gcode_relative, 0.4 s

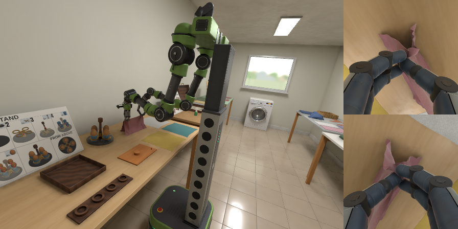R 565 -100 947, 0 0 -100, -85 -53 0, 0, tips 0 -8 146, 12 2 147, -12 3 147. L 560 121 947, 0 0 -100, 86 -51 0, 0, tips 0 6 145, 12 -1 146, -12 -3 147. Base. Camera -323 1123 1381, 41 -87 -26, -89 -45 11

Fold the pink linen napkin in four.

T1 G91 G1 X4.1 Y0.3 Z23.0 A0.0 B0.0 C0.4 S0.0
T2 G91 G1 X6.2 Y0.1 Z23.3 A0.0 B0.0 C-0.3 S0.0
